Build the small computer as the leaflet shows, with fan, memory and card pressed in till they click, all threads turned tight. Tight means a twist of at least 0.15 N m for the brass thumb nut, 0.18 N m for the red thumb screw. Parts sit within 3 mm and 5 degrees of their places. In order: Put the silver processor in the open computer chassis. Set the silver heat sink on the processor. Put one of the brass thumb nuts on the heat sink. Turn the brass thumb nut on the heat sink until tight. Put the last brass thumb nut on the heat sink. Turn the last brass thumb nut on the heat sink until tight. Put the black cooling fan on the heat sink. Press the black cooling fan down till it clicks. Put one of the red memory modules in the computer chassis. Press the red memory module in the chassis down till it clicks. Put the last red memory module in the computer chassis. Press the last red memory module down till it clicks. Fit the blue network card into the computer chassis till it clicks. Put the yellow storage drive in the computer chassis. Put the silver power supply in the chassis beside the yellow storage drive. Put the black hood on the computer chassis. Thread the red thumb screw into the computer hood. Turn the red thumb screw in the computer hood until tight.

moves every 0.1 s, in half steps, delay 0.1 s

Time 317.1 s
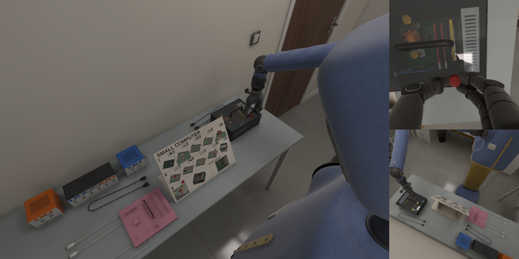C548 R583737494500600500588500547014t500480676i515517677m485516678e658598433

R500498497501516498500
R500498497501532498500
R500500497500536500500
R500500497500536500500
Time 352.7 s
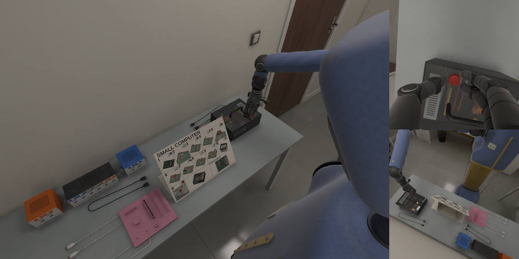C548 R584737494500600500430500428027t500474677i515524678m485524678e661607431

R498496499500406500500
R500496497500406500500
R500496497500406500500
R498496496500406500500e489492507
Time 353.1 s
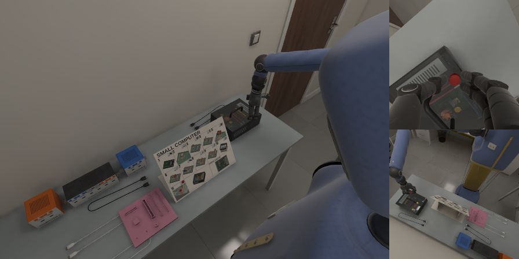C548 R583737495500600500504500400027t500474677i515524678m485524678e660605431

R498496496500404500500
R497496497500406500500
R497496495500406500500
R497496495500404500500e491494505
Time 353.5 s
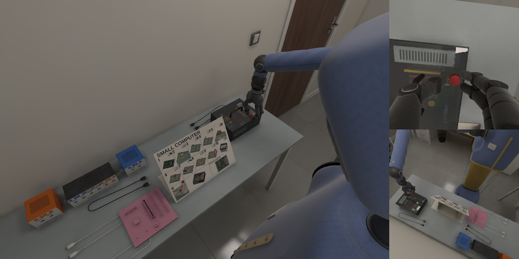C548 R583737494500600500569500428027t500474677i515524678m485524678e659603432

R499496494500404500500
R499496494500406500500
R499496494500406500500e492490504
R500496497500406500500
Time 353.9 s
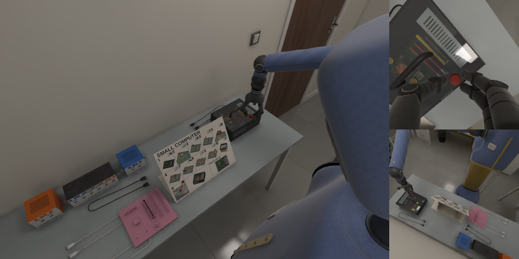C548 R583737494500600500600500491027t500474677i515524678m485524678e659602432

R500496497500406500500
R501496496500416500500
R501496496500438500500
R501496496500464500500
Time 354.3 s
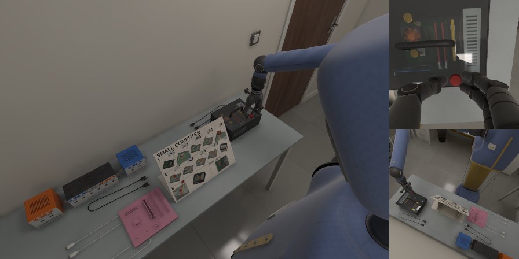C548 R583737494500600500584500554027t500474677i515524678m485524678e658599432

R500496497500486500500
R500496497
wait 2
Rt500505500i500494500m500495500
R500498497
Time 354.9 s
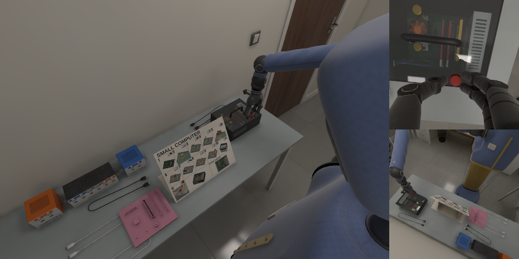C548 R583737494500600500578500563027t500474677i515524678m485524678e658599432

Rt500505500m500495500
Rt500505500i500495500m500495500
Rt500503499i500496499m500497499
Rt500511495i500490496m500491496
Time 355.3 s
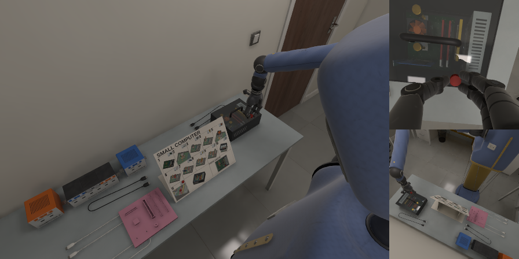C548 R583737494500600500578500563016t500480677i515519679m485519679e658599432

Rt500518492i500485494m500486494
Rt500516493i500487494m500488495
Rt500517493i500486495m500487495
Ri500485495m500486495
Rt500518492i500485494
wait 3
R500496497500514500500e491496505
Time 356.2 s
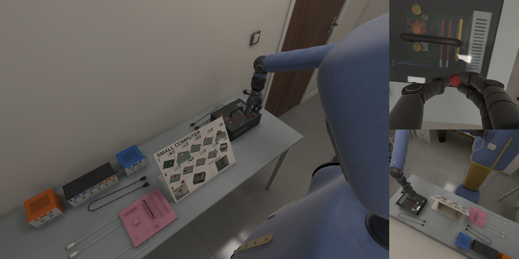C548 R583737494500600500578500563013t500482676i515517678m485517677e658599432

R500496497500534500500
R500494497500562500500
R500494497500586500500t500519492i500484494m500485495
R500496497502594501500t500521491i500483493m500484494
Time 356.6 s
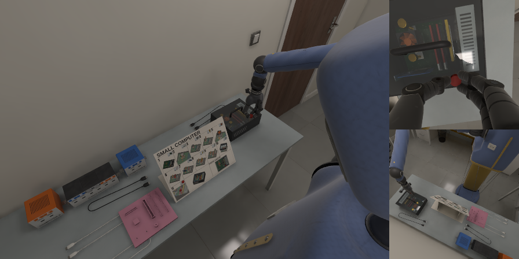C548 R583737494500600500592500540013t500482676i515517678m485517677e658599433

R500496497502596501500
R500494497500596500500t500520491e493510505
R500494497500596500500i500484494m500485494
R500496497501596498500
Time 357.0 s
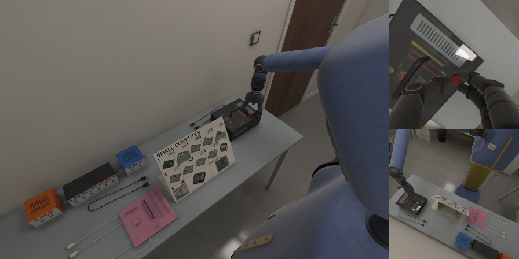C548 R583737494500600500592500461012t500482676i515517678m485517678e659602432

R501494496500596500500e495506503
R501494496500596500500t500519492i500485494m500486495
R501496496500596500500
R502494494500596500500t500518492
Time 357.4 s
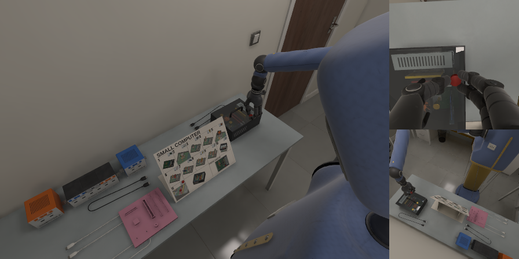C548 R583737495500600500542500409013t500482676i515517678m485517678e659603432

R502494494502596501500m500487495
R501496496501596498500i500486495
R502494494500596500500e493508505
R499494494500596500500
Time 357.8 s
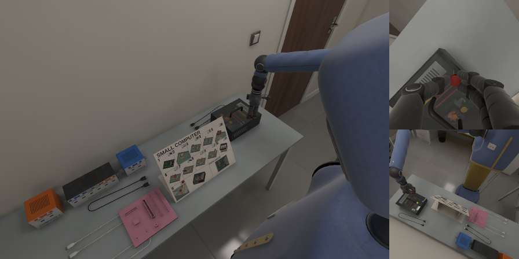C548 R584737495500600500471500404013t500481676i515516678m485516678e660606431

R501496493500596500500
R501494493500590500500t500517493i500487495m500489496
R499494494500574500500i500488495
R499496494500560500500e496504502
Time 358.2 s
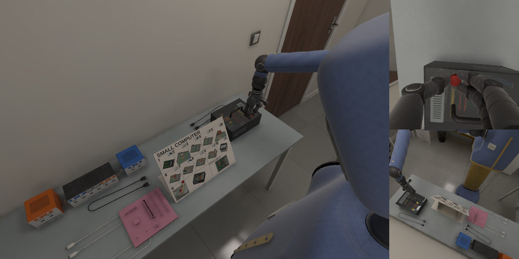C548 R584737495500600500417500445013t500481676i515516678m485517678e661607430

R499494494501554498500
R499494494501554498500
R499496494500554500500
R499494494500552500500
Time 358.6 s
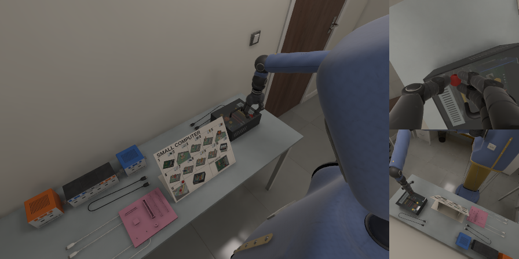C548 R584737494500600500401500484013t500481676i515517678m485517678e661608430

R499494494500552500500
R498494493500552500500e497500500
R498494493502552501500
R498494493500552500500
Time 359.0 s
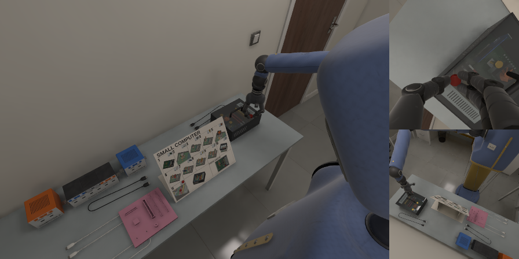C548 R584737494500600500403500524013t500481676i515516678m485517678e662608430

R499494494500554500500
R497494495500554500500
R497494495500552500500
R497494495500548500500
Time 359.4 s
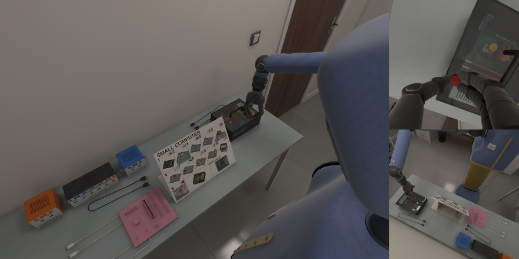C548 R584737494500600500417500556013t500482676i515517678m485517678e662609430

R498494496500536500500
R498494496500522500500e491498505
R498494496500518500500t500515493
R500496497500498500500
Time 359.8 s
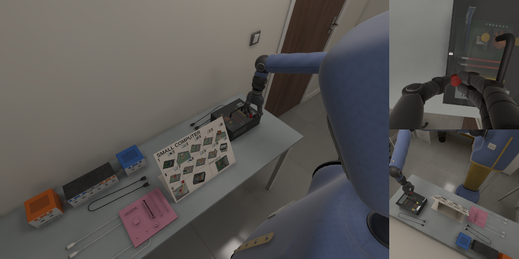C548 R584737494500600500436500577013t500482676i515517678m485517678e662610430

hold
hold
hold
hold
R498494496500512500500
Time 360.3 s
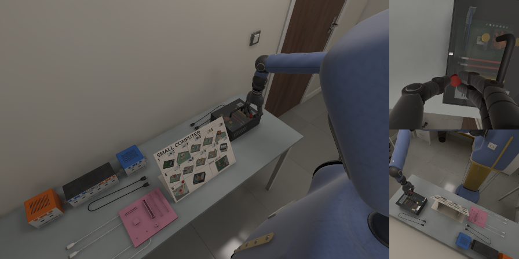C548 R584737494500600500435500576013t500482676i515517678m485517678e662609430

R498494496500522500500t500517493i500487495m500487495
R498494496500516500500
R498492496500508500500
R498492496500514500500
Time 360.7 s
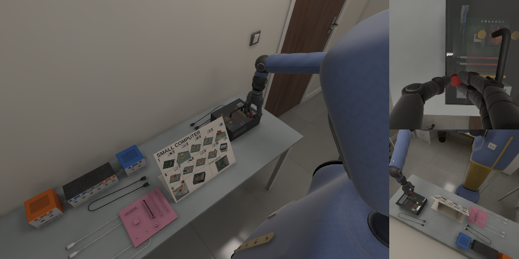C548 R584737494500600500443500582013t500482676i515517678m485517678e662610429

R498494496501520498500
R498494496501516498500
hold
hold
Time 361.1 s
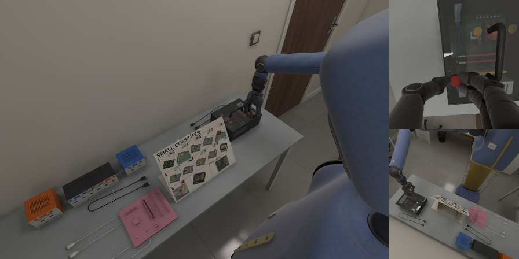C548 R584737493500600500452500588013t500482676i515517678m485517678e662610429

Rt500512495i500490496m500490496
Rt500504499i500497499m500497499
Rt500499500i500501500m500501500
Rt500498500i500502500m500502500
R500494497t500497500i500503500m500503500
Rt500496500i500504500m500504500
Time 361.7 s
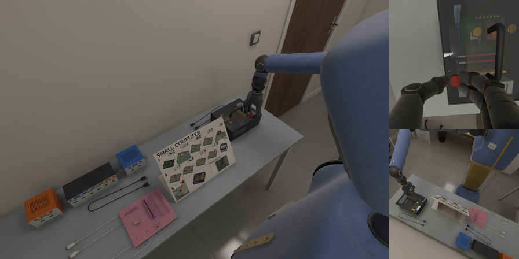C548 R584737493500600500453500588017t500479676i515519678m485520678e662610430

Rt500493500i500508500m500507500
hold
Ri500504500
Rm500501500
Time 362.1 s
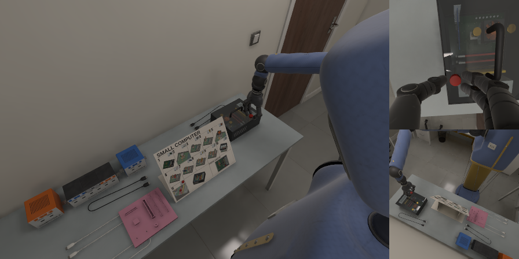C548 R584737493500600500453500588031t500473676i515526678m485526678e662610430

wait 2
R498476496t500492500i500508500m500508500
R499456492502498501500t500483500i500517500m500516500
R500444477509492502500t500477500i500523500m500523500
R503444458517484501500t500483500
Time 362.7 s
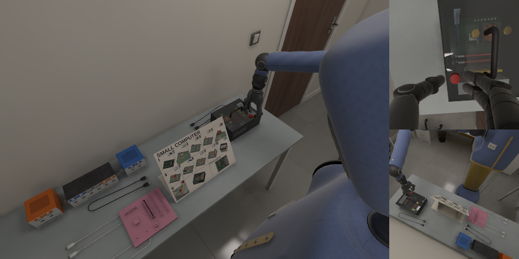C548 R584732493500600501452499588046t500465677i515533678m485533679e664609429

R502452450523478498500
R500464449523478498500
R499472450523478498500
R501476452524478496500
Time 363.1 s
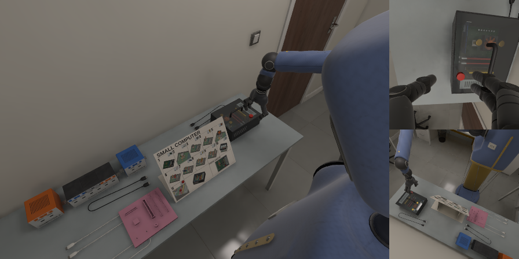C548 R584723485499599514442488580079t500449677i515550678m485550678e676605421

R502476450524478496500
R502478447522478495500
R503478448519482495500
R499480453517486495500
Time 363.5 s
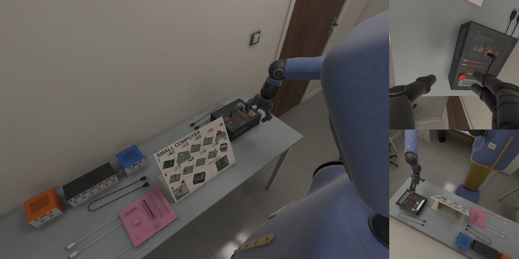C548 R585718474498594534427476564080t500448677i515550678m485550678e685603414

R500482462511490496500
R500486472507492498500
R500492484504496498500
R499496492
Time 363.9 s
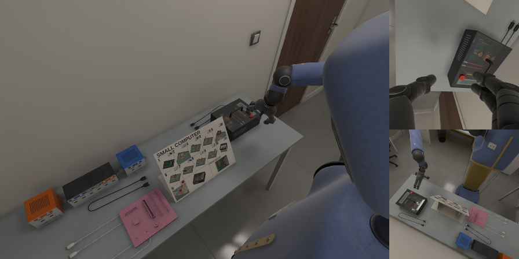C548 R585714466497591542421472555080t500448677i515550678m485550678e689602410

hold
R500496497
hold
hold
hold
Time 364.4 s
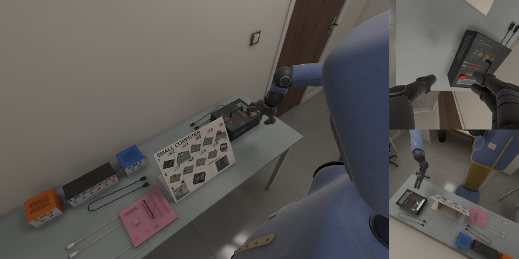C548 R585714466497590543421472555080t500448677i515550678m485550678e689602410

hold
hold
R500498497
hold
R500498497
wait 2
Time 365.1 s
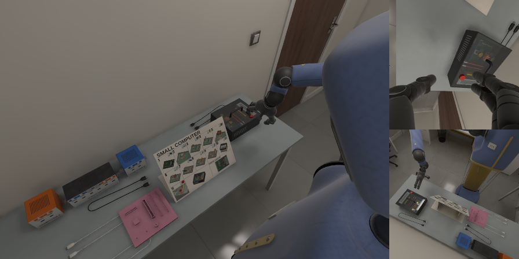C548 R585715466497590543421472555080t500448677i515550678m485550678e689602410

hold
hold
hold
hold
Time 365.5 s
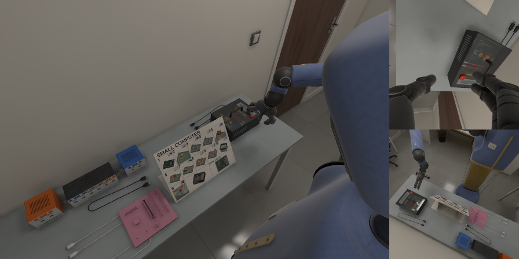C548 R585715466497590543421472555080t500448677i515550678m485550678e689602410

done
